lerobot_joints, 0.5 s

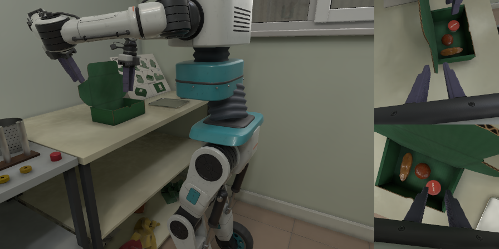R joints 86 24 -90 87 85 -80 50, 518 -63 911, 9 10 -99, 23 -97 -8, 38. L joints 81 34 -69 65 100 -86 -61, 592 156 987, 3 -47 -88, -100 0 -3, 30. Torso joints 374. Base. Camera -336 837 1143, 47 -82 -33, -87 -50 -1
{"right_j1.pos": 86.4, "right_j2.pos": 23.7, "right_j3.pos": -90.5, "right_j4.pos": 86.5, "right_j5.pos": 85.0, "right_j6.pos": -80.4, "right_j7.pos": 50.2, "right_grip.pos": 29, "left_j1.pos": 80.7, "left_j2.pos": 34.1, "left_j3.pos": -68.6, "left_j4.pos": 65.3, "left_j5.pos": 99.6, "left_j6.pos": -85.8, "left_j7.pos": -60.7, "left_grip.pos": 23, "t1.pos": 373.6, "forward.pos": 0.0, "left.pos": 0.0, "turn_left.pos": 0.0}

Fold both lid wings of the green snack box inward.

{"right_j1.pos": 87.2, "right_j2.pos": 41.0, "right_j3.pos": -87.8, "right_j4.pos": 96.8, "right_j5.pos": 88.3, "right_j6.pos": -74.3, "right_j7.pos": 26.4, "right_grip.pos": 29, "left_j1.pos": 81.0, "left_j2.pos": 34.1, "left_j3.pos": -68.5, "left_j4.pos": 65.3, "left_j5.pos": 99.7, "left_j6.pos": -86.1, "left_j7.pos": -60.5, "left_grip.pos": 23, "t1.pos": 370.4, "forward.pos": 0.0, "left.pos": 0.0, "turn_left.pos": 0.0}
